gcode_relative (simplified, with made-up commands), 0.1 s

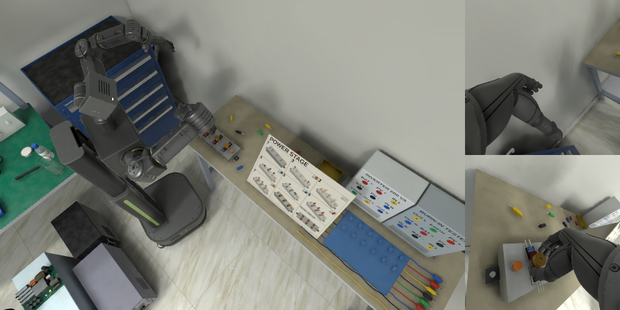R 437 -43 68, -1 0 -100, 83 -56 -1, 33, tips 13 17 104, 18 62 106, 3 62 105, -10 63 102, -23 65 92. L 448 331 312, 0 0 -100, -100 0 0, 81, tips 13 10 103, 18 -89 104, 3 -90 105, -11 -90 102, -24 -88 86. Base. Camera 173 -792 1211, 22 42 -88, 82 -56 -7

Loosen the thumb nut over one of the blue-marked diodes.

T1 G91 G1 X-0.2 Y0.2 Z0.3 A-0.2 B-0.4 C-0.5 S30.0
T1 M100 (thumb) -0.1 2.0 -0.2
T1 M100 (index) 0.0 -3.9 0.0
T1 M100 (middle) 0.0 -1.4 0.3
T1 M100 (ring) 0.0 -2.8 0.0
T1 M100 (little) -0.1 -2.9 0.0
